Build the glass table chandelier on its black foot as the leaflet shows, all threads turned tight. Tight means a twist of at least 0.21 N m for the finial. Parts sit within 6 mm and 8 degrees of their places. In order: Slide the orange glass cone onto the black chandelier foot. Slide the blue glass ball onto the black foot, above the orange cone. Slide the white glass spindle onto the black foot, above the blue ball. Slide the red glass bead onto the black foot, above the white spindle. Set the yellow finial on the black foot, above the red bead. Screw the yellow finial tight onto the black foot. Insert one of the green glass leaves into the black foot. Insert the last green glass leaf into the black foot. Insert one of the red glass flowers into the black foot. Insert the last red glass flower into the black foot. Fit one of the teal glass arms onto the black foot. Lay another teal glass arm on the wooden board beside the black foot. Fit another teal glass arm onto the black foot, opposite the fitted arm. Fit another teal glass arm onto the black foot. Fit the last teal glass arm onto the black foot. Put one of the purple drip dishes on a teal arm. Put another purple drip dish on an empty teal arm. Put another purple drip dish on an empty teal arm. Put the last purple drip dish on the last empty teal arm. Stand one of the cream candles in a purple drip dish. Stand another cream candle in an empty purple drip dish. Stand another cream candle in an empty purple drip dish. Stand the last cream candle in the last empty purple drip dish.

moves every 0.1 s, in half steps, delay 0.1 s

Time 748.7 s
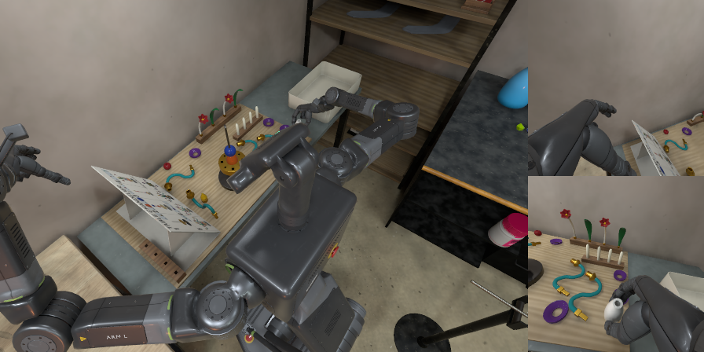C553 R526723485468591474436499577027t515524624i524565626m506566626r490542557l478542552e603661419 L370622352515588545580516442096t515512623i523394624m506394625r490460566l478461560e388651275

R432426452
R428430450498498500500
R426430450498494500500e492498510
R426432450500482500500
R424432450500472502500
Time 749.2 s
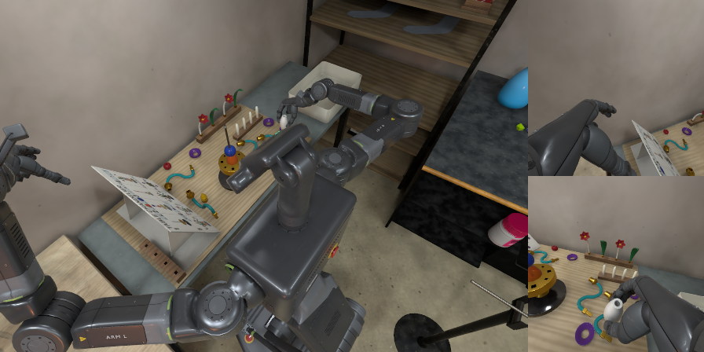C553 R507703471470591471430500571027t516524625i524565626m506566626r490542556l478542551e602659421 L370622352515588545580516442096t515512623i523394624m506394625r490460566l478461560e388650275

R424434450500466500500
R424432452500464500500
R422432452500464500500
R424432452500466502500
R424432450500466502500
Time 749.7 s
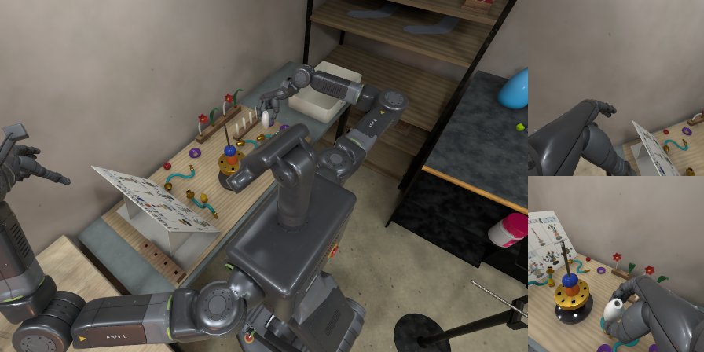C553 R487686458480591463411499546027t516524625i524565626m506566626r490542556l478542551e590656433 L370622352515588544580516442096t515512623i523394624m506394625r490460566l478461560e388651275

R426432450500466500500
R426432450500466500500
R424430452500464502500
R424430452500464502500
R426430452500466500500e412466534
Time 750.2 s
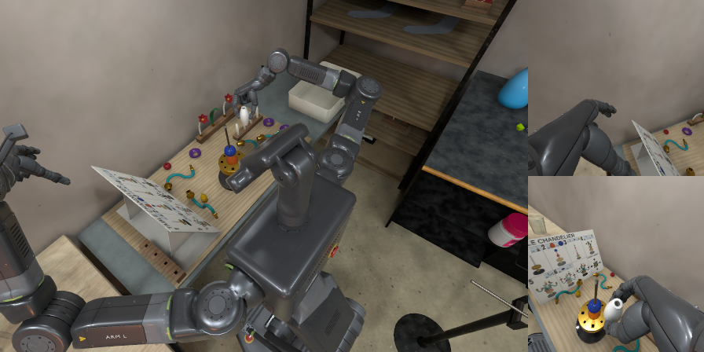C553 R470671447491591459402499519027t516524625i524565626m506566626r490542556l478542551e570652445 L369622352515588544580516442096t515512623i523394624m506394625r490460566l478461560e388651275

R432434454500470500500e415462526
R438442459500472500500
R456470468500482502500
R475494479
R492504492
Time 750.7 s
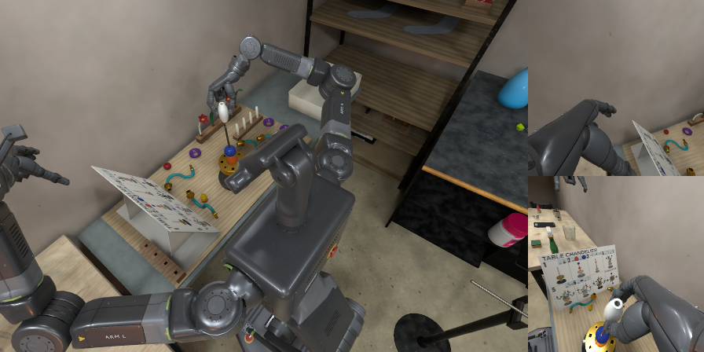C553 R457661438499591458400499500027t516524625i524565626m506566626r490542556l478542551e553645449 L369623352515588545580516442096t515512623i523394624m506394625r490460566l478461560e388651275

hold
hold
Rt501516496i499492498r500501499
hold
hold
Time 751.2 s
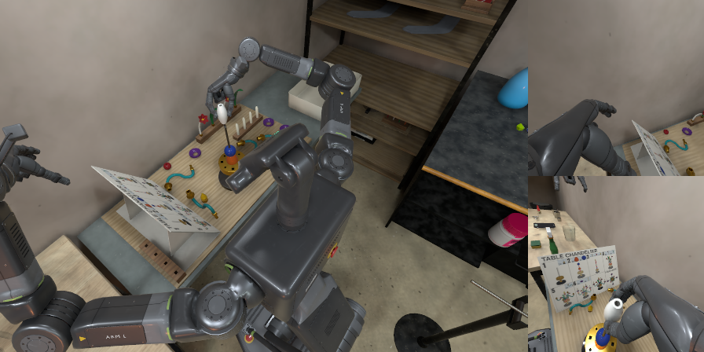C553 R456661438499591458400498500027t516524625i524565626m506566626r490543556l478542551e553645449 L369622352515588545580516442096t515512623i523394624m506394625r490460566l478461560e388651275

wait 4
R504498498
hold
hold
hold
R502504496504500498500
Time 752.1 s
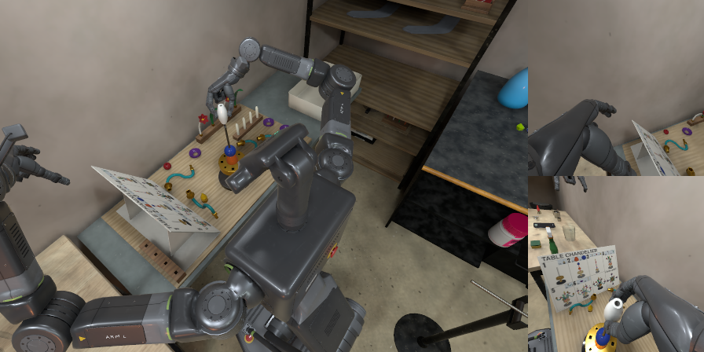C553 R457661438499591458400498500027t516524625i524566626m506566626r490543556l478542551e554646449 L369622352515588545580516442096t515512623i523394624m506394625r490460566l478461560e388651275

R504510494506500498500
R504510494
R502506496
R500502498
R500502498
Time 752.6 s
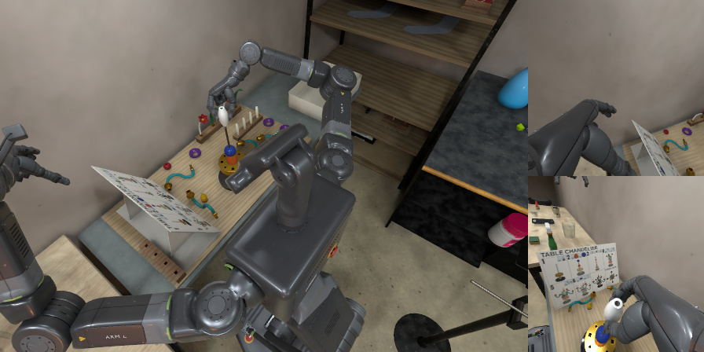C553 R457664438499592461400499500027t516524625i524566626m506566626r490543556l478542551e554646449 L369622352515588545580516442096t515512623i523394624m506394625r490460566l478461560e388651275

R502502498
R502504498
R502506498
R502508498
R502508498
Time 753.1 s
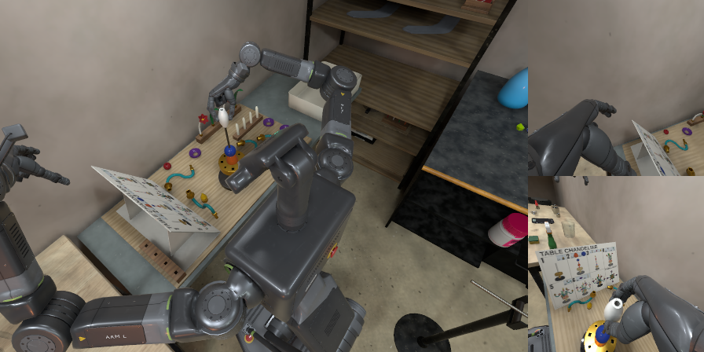C553 R457666438499592461400499500027t516524625i524566626m506566626r490543556l478542551e555647449 L369622352515588545580516442096t515512623i523394624m506394625r490460566l478461560e388651275

R502506498
hold
hold
hold
R502530498
R502564498
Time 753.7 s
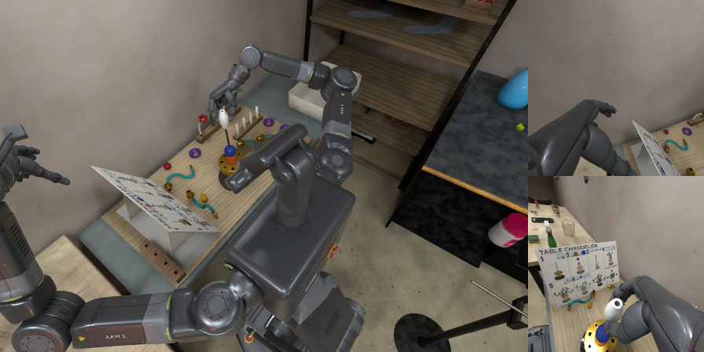C553 R457669438499592461400499500027t516524625i524566626m506566626r490543556l478542551e555648449 L369622352515588545580516442096t515512623i523394624m506394625r490460566l478461560e388651275

R502582498
R502580498e512520499
R502574498e510516499
R502564498e508514498
R502546498
